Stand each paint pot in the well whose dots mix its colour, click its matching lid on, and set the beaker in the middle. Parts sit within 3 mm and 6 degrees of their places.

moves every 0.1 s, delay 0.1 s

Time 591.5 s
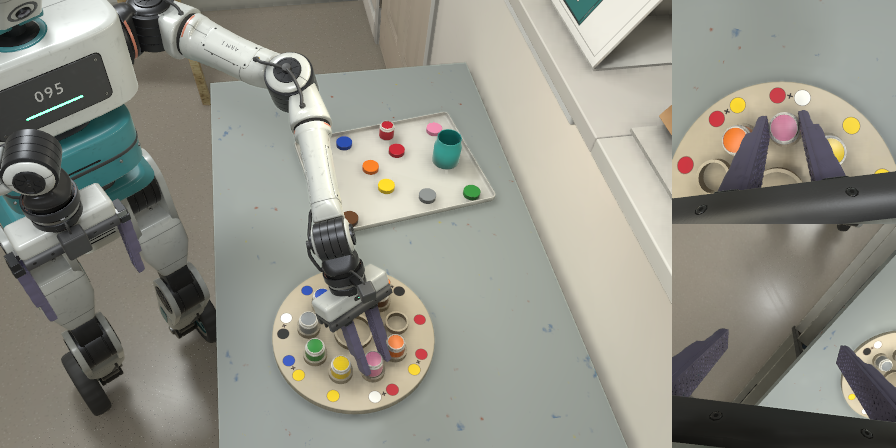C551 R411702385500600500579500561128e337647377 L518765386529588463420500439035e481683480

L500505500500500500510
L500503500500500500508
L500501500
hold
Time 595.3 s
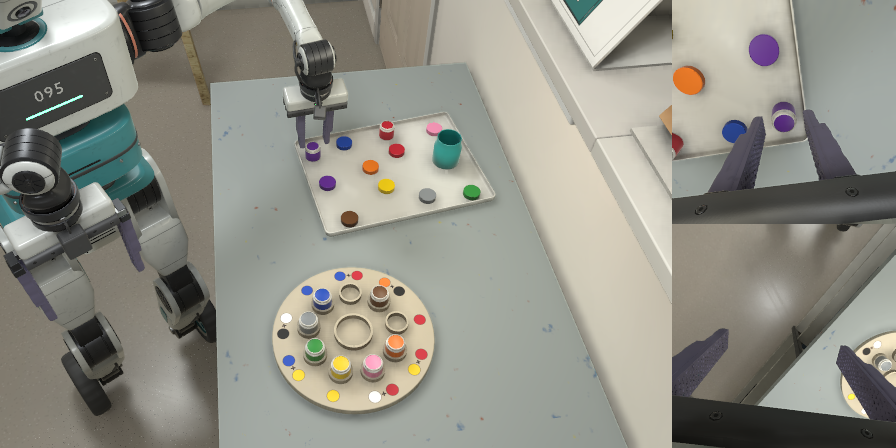C551 R411702385500600500579500561128e337646377 L488760525496598518403500476046e460685582

L499518506
L500511501
L500505499500500500500
hold
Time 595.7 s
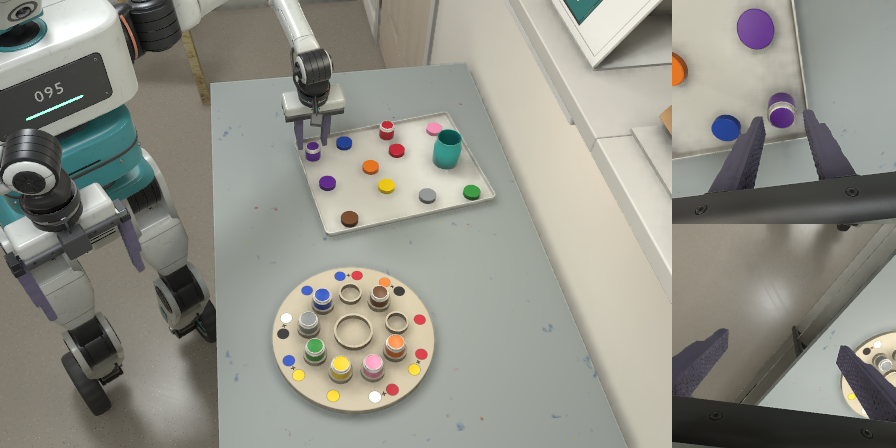C551 R411702385500600500579500561128e337646377 L487767529496598520403500477046e459684582

L500500500
hold
L500501500
L500505500
L501509500
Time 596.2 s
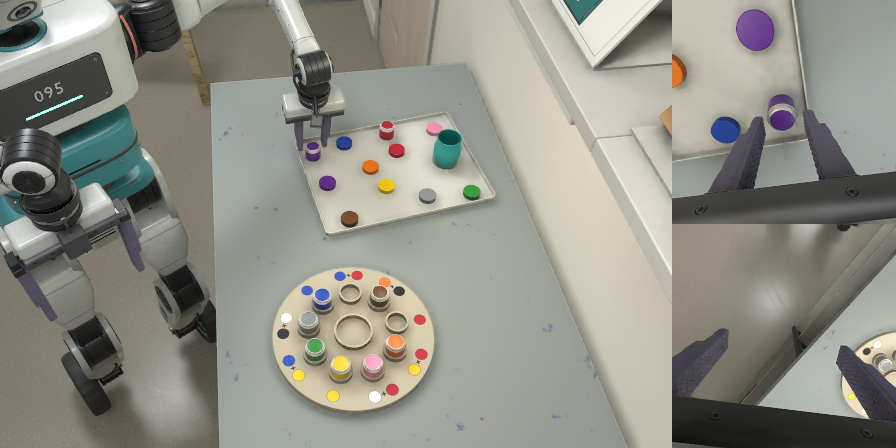C551 R411702385500600500579500561128e337646377 L487768529496598520403500477046e459684582

L501510500
L501508500
hold
L500501500
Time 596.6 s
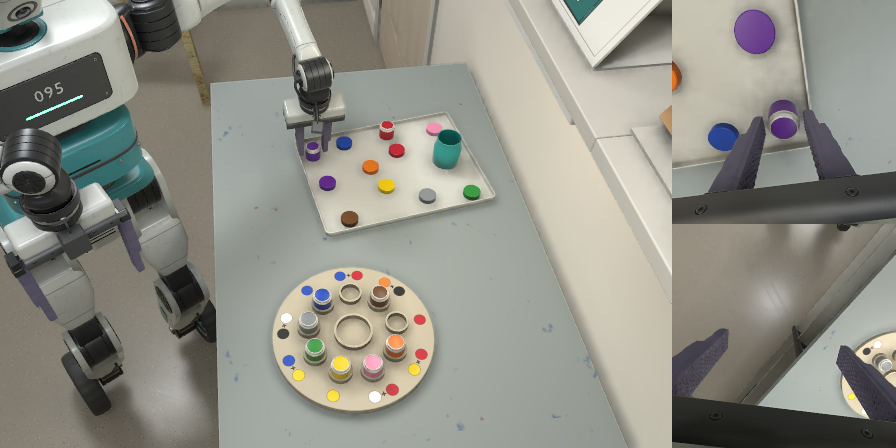C551 R411702385500600500579500561128e337646377 L487771529495598520403500477046e461684581

L500500500500500500484
hold
hold
hold
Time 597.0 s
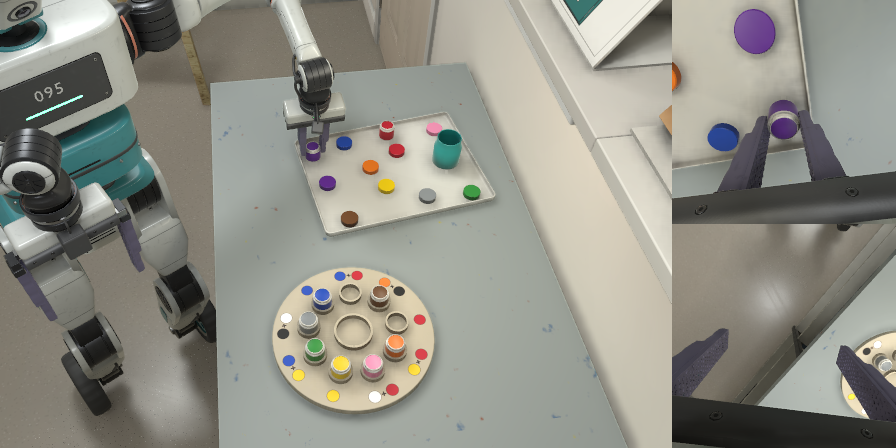C551 R411702385500600500579500561128e337646377 L487771529495598521403500477035e461684581

hold
L500500500500500500494
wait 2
L500493500e497503502
L500485499e496505502
L501479493500501500500
L503476484500502500500
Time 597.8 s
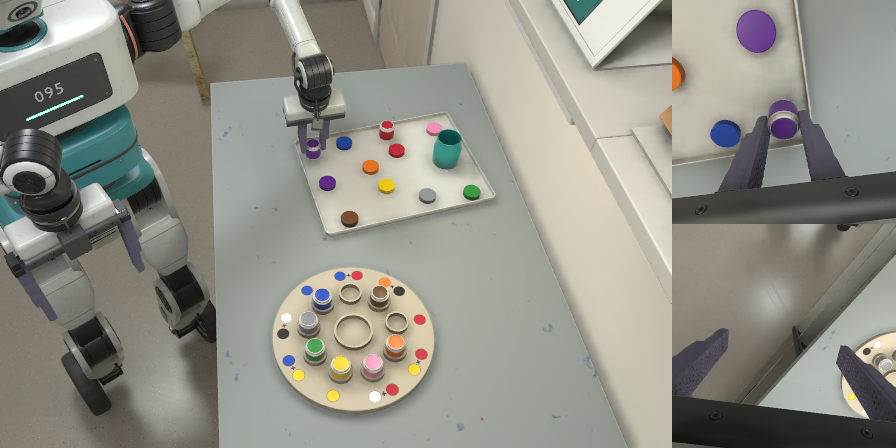C551 R411702385500600500579500561128e337646377 L487768529496598520403500477035e460685582

L507481470500505500500
L510489457500507500500
L512494449500507500500
L512496446500508500500
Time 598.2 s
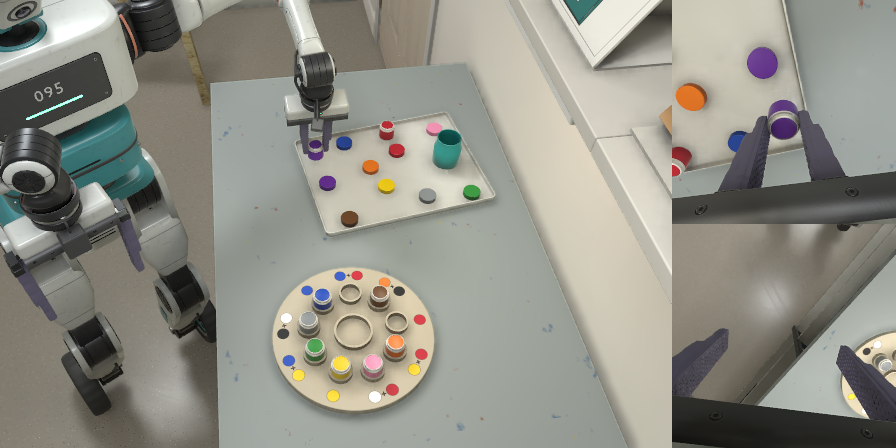C551 R411702385500600500579500561128e337646377 L490760517497598521401500484035e470682573

L512496446500508500500
L512496446499508500500e528485447
L512496446499508500500e523485447
L512495446499508500500e518488446
